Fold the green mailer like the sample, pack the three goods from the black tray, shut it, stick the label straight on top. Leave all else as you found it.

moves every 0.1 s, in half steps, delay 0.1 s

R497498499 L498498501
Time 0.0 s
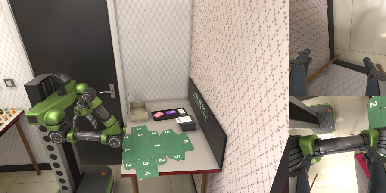C527 R390686507500600500600500491126t500425646i512574647m488574647e438710503 L515838605548588496413548508126t500575645i512426647m488426647e419767614

R498480501501500513500 L485508502499500498500
R499448503504500537500 L465524505500500496500
R505418504504498561500 L445538505501500495500
R512396504505498574500 L431544507500500493500
R521384504505498581500 L420542507499500491500
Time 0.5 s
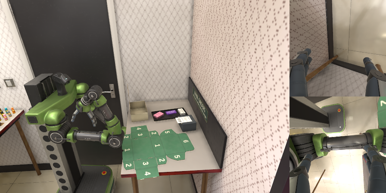C527 R390676507475597502596525492126t500425646i512574647m488574647e438710503 L509842605549587496414550508126t500575645i512426647m488426647e413772614

R531376505506498587500 L414538508499500491500
R543370505506498590500 L409532508499500491500
R553366503505498593500 L407526509499500491500
R568364501503498594500 L403518510498500489500
R583366501503498594500 L403510510498500489500
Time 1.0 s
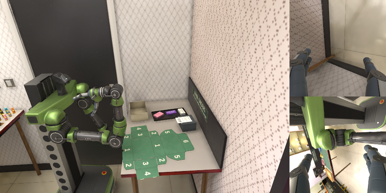C527 R398647508420560505559580495126t500425646i512574647m488574647e437712505 L490850607555583495417556508126t500575645i512426647m488426647e390785616

R597370502503498594500 L401502511500500488500
R609374502503496594500 L402496508501500490500
R619380500504496591500 L402490508499500491500
R628388499504496591500 L402482508499500491500
R635398500503496590500 L403476510498500489500
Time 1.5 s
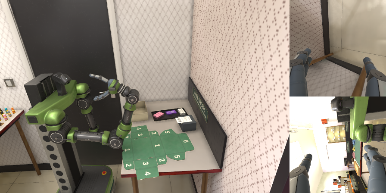C527 R421617508400493503493600498126t500425646i512574647m488574647e437715507 L468850609562579495422562507126t500575645i512426647m488426647e364792619

R643408500502496588500 L405470509498500489500
R648418501503496585500 L407466509499500491500
R654428503501496583500 L409460508499500491500
R658438502501496583500 L411456507499500491500
R661448503500496582500 L413452506499500491500
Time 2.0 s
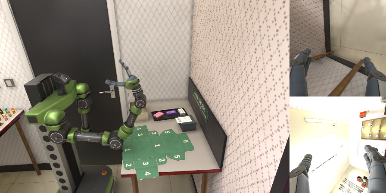C527 R454597508425434500434575499126t500425646i512574647m488574647e436718508 L447843611567574494427568507126t500575645i512426647m488426647e339791621

R663456502500496582500 L417450506499500491500
R664466504502496581500 L420446507499500491500
R662474505503496582500 L424444506498500492500
R660484508502496581500 L429442506499500494500
R651492509500496577500 L435444504499500494500
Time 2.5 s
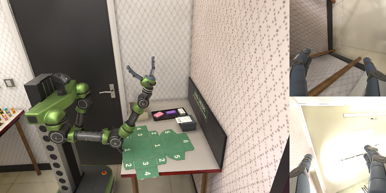C527 R492588509476403497403524497126t500425646i512574647m488574647e437716509 L429831613572569493431572506126t500575645i512426647m488426647e317785623

R638500507501498572500 L442448505499500494500
R599500505501498556500 L457460503500500496500
R551500504 L476478503
R517498501 L491492501
hold
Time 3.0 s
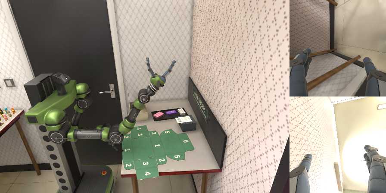C527 R517588510517402497402483495126t500425646i512574647m488574647e438709511 L419822614574567493433574506126t500575645i512426647m488426647e304778624

R497498499
hold
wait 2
R493496500
hold
hold
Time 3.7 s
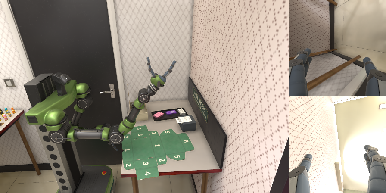C527 R517588510518402497402482495126t500425646i512574647m488574647e438709511 L419822614574567493433574506126t500575645i512426647m488426647e304778624

hold
R497498499
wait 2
R497494499 L500494500
R497484499e500486500 L500486500e500488500
R497474499e500476500 L498474501e500474500
R496462500e500464500 L497464499e500460500
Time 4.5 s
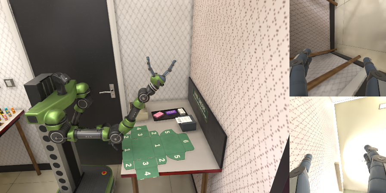C527 R517587510518402497402482495126t500425646i512574647m488574647e438708511 L420820614574567493433574506126t500575645i512426647m488426647e304778624

R496452500e500456500 L497454499e500454500
R496442500e500444500 L499444498e503452501
R497436499e502438499 L500438500e502450499
R497438499e502440499 L500438500e502450499
R497444499e500444500 L498444501e502450499
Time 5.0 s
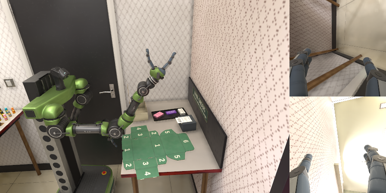C527 R517575510518402497402482495126t500425646i512574647m488574647e438697511 L420809614574567493433574506126t500575645i512426647m488426647e304768624

R497448499e500450500 L498448501e500450500
R497448499e500450500 L498448501e500450500
R497446499e500448500 L499446498e501450502
R497448499e500450500 L499450498e501450502
R497448499e500450500 L499450498e500450500
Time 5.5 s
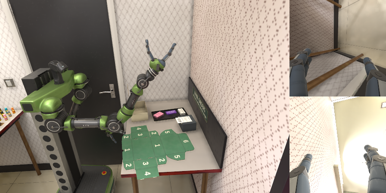C527 R517563510518402497402482495126t500425646i512574647m488574647e438685511 L419797614574567493433574506126t500575645i512426647m488426647e304756624

R497448499e500448500 L498448501e502450499
R496448500e500450500 L498448501e502450499
R496448500e500450500 L498448501e500450500
R496448500e500450500 L497448499e500450500
R497450499e500452500 L499450498e500450500
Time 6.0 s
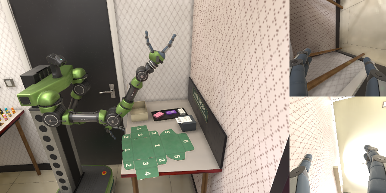C527 R517552510518402497402482495126t500425646i512574647m488574647e438674511 L419786614574567493433574506126t500575645i512426647m488426647e304745624

R497448499e500448500 L500448500e502450499
R497446499e500446500 L500448500e502450499
R497448499e500448500 L498448501e500450500
R496446500e500448500 L497448499e500450500
R496448500e500450500 L497448499e500450500
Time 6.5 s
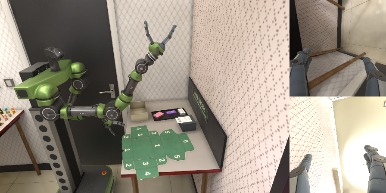C527 R517540510518402497402482495126t500425646i512574647m488574647e438662511 L420774614574567493433574506126t500575645i512426647m488426647e304733624

R496448500e500450500 L499450498e500450500
R497452499e500452500 L500452500e502450499
R497458499e499458498 L500460500e500448500
R497468499e499468498 L498468501e500458500
R496480500 L497480499e500474500
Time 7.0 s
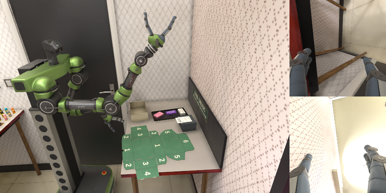C527 R517530510518402497402482495126t500425646i512574647m488574647e438652511 L420764614574567493433574506126t500575645i512426647m488426647e304722624

hold
hold
R497496499
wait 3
L498496501
R497490499e500492500 L498490501e502494499
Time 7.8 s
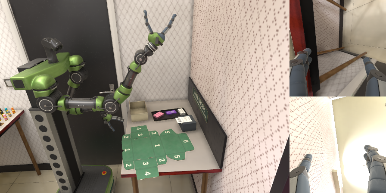C527 R517528510518402497402482495126t500425646i512574647m488574647e438649511 L419762614574567493433574506126t500575645i512426647m488426647e304718624

R497480499e500480500 L498480501e502484499
R496466500e500468500 L499468498e502470499
R495456499e500458500 L497458499e503458501
R496446500e500448500 L497448499e503452501
R496438500e502440499 L498440501e502450499
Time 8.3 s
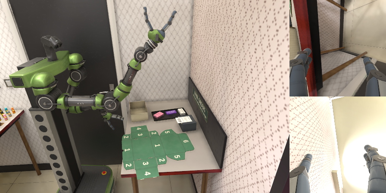C527 R517523510518402497402482495126t500425646i512574647m488574647e438644511 L420757614574567493433574506126t500575645i512426647m488426647e304714624

R496436500e502438499 L500436500e503450501
R496436500e502438499 L500438500e503450501
R497442499e500444500 L499444498e503450501
R497446499e500446500 L497446499e502450499
R497450499e499452498 L497450499e500450500
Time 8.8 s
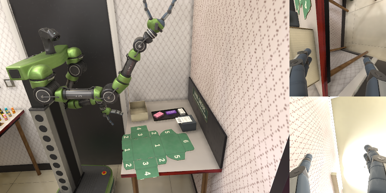C527 R517510510518402497402482495126t500425646i512574647m488574647e438631511 L420744614574567493433574506126t500575645i512426647m488426647e304702624

R497450499e500450500 L498450501e502450499
R497448499e500448500 L498448501e502450499
R496448500e500450500 L498448501e502450499
R496446500e500448500 L497448499e502450499
R496450500e500450500 L497450499e501450502
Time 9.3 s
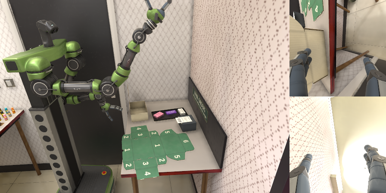C527 R517499510518402497402482495126t500425646i512574647m488574647e438620511 L420733614574567493433574506126t500575645i512426647m488426647e304690624

R495448499e499450498 L499450498e503450501
R496448498e499450498 L500448500e503450501
R496444498e500446500 L498444501e502450499
R497446499e500446500 L497446499e502450499
R496446500e500446500 L497448499e500450500
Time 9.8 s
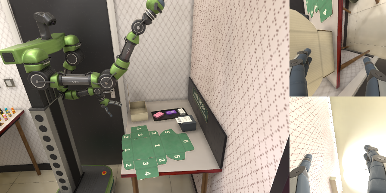C527 R517487510518402497402482495126t500425646i512574647m488574647e438608510 L420721614574567493433574506126t500575645i512426647m488426647e304679624

R496448500e500448500 L497450499e503450501
R496448500e500448500 L498448501e502450499
R496448500e500448500 L498448501e502450499
R496448500e500450500 L497450499e502450499
R496454500e500454500 L499456498e501450502
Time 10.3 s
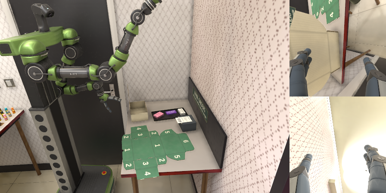C527 R517476510518402497402482495126t500425646i512574647m488574647e438597511 L420710614574567493433574506126t500575645i512426647m488426647e304667624

R497464499e499464498 L497464499e501454502
R497476499 L498476501e502468499
hold
hold
hold
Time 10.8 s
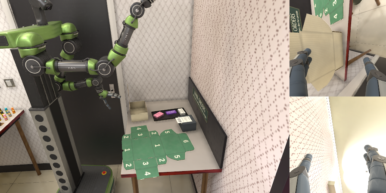C527 R517469510518402497402482495126t500425646i512574647m488574647e438590511 L420703614574567493433574506126t500575645i512426647m488426647e304658624

L499496498 B500499500
B502494501
B504485503
B506474506
B509464507
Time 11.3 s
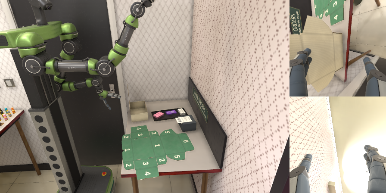C527 R518468509518402497402482495126t500425646i512574647m488574647e439590508 L420703611574567493433574505126t500575645i512426647m488426647e305659621

B512456509
B513449510
B514444511
B516440512
B516438513
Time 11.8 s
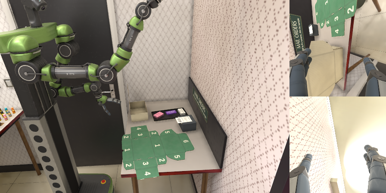C527 R525469486518402497402482491126t500425646i512574647m488574647e445590486 L423703585574567496433574503126t500575645i512426647m488426647e307659595

B516438513
B516440513
B515442512
R497498502 B514447511
B512453509
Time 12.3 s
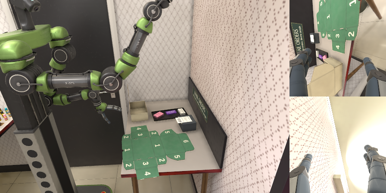C527 R535469461518402498403482486126t500425646i512574647m488574647e455589458 L428703556574567500433574500126t500575645i512426647m488426647e312659559

B510461508
B507470506
L495500508 B505480504
B503490502
hold
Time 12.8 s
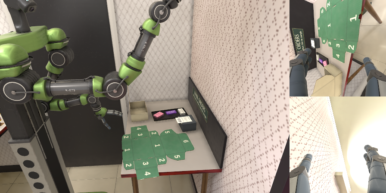C527 R540469448518402499403482484126t500425646i512574647m488574647e461590442 L431703540574567502433574498126t500575645i512426647m488426647e315658538

hold
hold
hold
hold
hold
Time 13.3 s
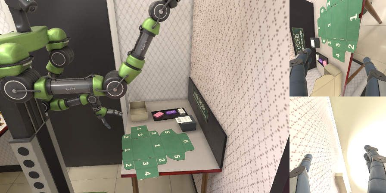C527 R540468451518402499403482484126t500425646i512574647m488574647e461590441 L431703542574567502433574498126t500575645i512426647m488426647e315659538

hold
hold
hold
hold
hold
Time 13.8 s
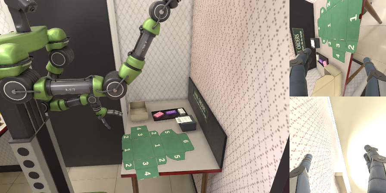C527 R540469449518402499403482484126t500425646i512574647m488574647e461590441 L431703541574567502433574498126t500575645i512426647m488426647e315659538

R500506500501500502500 L502500499
R515540505500498512500 L518506503502500499500
R534582514502494522500 L536512509503500498500
R550620521501494532500 L553520514
R557638521501494537500 L563522515503500498500
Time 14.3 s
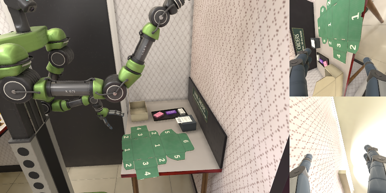C527 R544478451527404499405474482126t500425646i512574647m488574647e461594442 L435704542575566503434575499126t500575645i512426647m488426647e318660538

R559650520502494541500 L569524517503500501500
R557654517502496541500 L570524516503500501500
R552658513500496542500 L571524517
R550660509500498542500 L570524516501500502500
R547662509500498542500 L571524517
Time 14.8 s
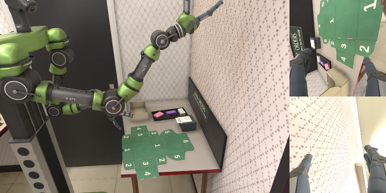C527 R558512455555417500419446478126t500425646i512574647m488574647e456611443 L451710546575567504433575500126t500575645i512426647m488426647e334668537

R545664508498498543500 L571524517499500503500
R540666508498498543500 L572522519500500504500
R535666507498500543500 L572522519499500505500
R527666507498500543500 L572520519499500505500
R522668505498500543500 L572518519497500507500
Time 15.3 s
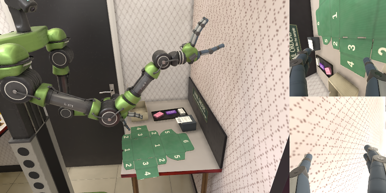C527 R569551457580440501441422478126t500425646i512574647m488574647e449625442 L468716550572569503431572500126t500575645i512426647m488426647e352672538

R516668507498498543500 L574516521
R510670505498498543500 L574514521497500507500
R504670507496500544500 L575512523497500507500
R498670508495500543500 L574510525497500507500
R492668510495500543500 L572506526498500508500
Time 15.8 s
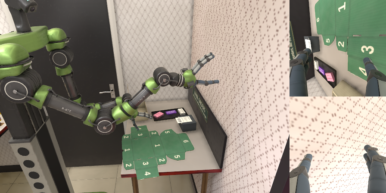C527 R572590459595469502470407480126t500425646i512574647m488574647e443636442 L485720555569572501428569498126t500575645i512426647m488426647e372673540

R485668509495498543500 L573504528498500508500
R477668509495498543500 L572500529500500507500
R471668510495498543500 L568496531500500507500
R463666513495498543500 L562494528501500506500
R458666512495498543500 L553492526501498506500
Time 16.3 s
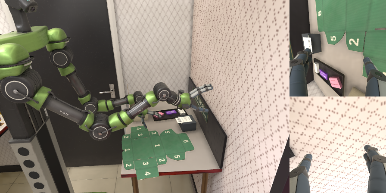C527 R569629461600501504502401483126t500425646i512574647m488574647e436644442 L501721562564576501424564498126t500575645i512426647m488426647e392669544

R451662511494498544500 L534492517
R445660513494498544500 L514494508501500502500
R437658515493498542500
R429654515493498542500
R425650515493498542500
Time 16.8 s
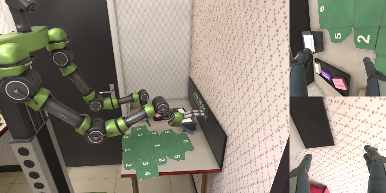C527 R557666465594534505534407488126t500425646i512574647m488574647e429650442 L507720565563578501422563498126t500575645i512426647m488426647e401666547

R419646514491496543500
R417642513490496541500
R412636514492496540500
R412624514492496537500
R411614512491496536500
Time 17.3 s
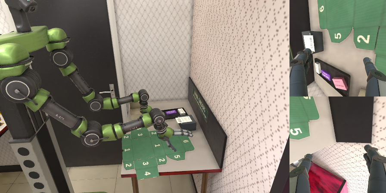C527 R539699468579562504562422495126t500425646i512574647m488574647e422655443 L507720564563578501422563498126t500575645i512426647m488426647e401666547

R412602509490496534500
R421588508491496531500
R447558504
R473526502
R490506499499500503500
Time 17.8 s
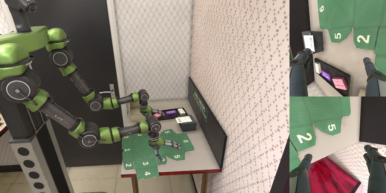C527 R522719470564577501577436502126t500425646i512574647m488574647e418658444 L507720565563578501422563498126t500575645i512426647m488426647e401666547

hold
hold
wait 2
R500498500
R502498499 L496496498
hold
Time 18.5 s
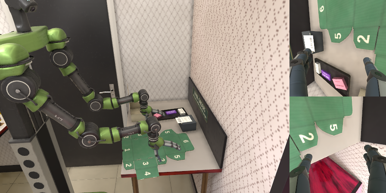C527 R522720470563578501578437502126t500425646i512574647m488574647e418658444 L507720564563578501422563498126t500575645i512426647m488426647e401666547

hold
hold
R503520493501498509500 L507520496501500509500
R506540491500498516500 L514542492500500516500
R509548492500500519500 L516550492500500519500
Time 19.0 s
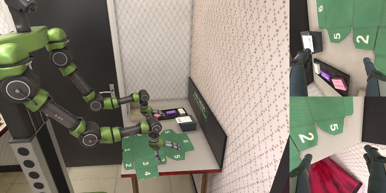C527 R523722470561579502579439502126t500425646i512574647m488574647e419657445 L507722564561580501420561498126t500575645i512426647m488426647e402666547

R509542495500500516500 L513544494500500516500
R505534497501500513500 L508534498501500513500
R501526497500500512500 L503526498500500512500
R497514499 L499516498
R496506498500500504500
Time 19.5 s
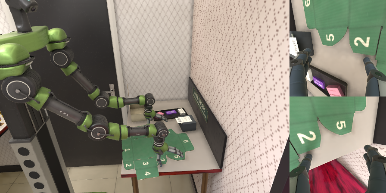C527 R525731469551586502586449502126t500425646i512574647m488574647e430648446 L510731563551586501414551498126t500575645i512426647m488426647e412661548

hold
Rt500498499
Lt500502499
R496502500t500497499
R488502503 L490504492t500502499
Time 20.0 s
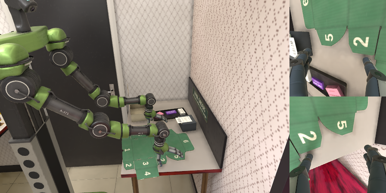C527 R524731469549587502587451502126t500426646i512574647m488574647e433645447 L510731563549587501413549498126t500574646i512426647m488426647e414660548

R480502505t500497499 L483504487t500503499
R468502505 L470504481
R459502502t500496498 L460504477
R449504493 L453506472t500504498
R446502484t500496498 L451506466t500505498
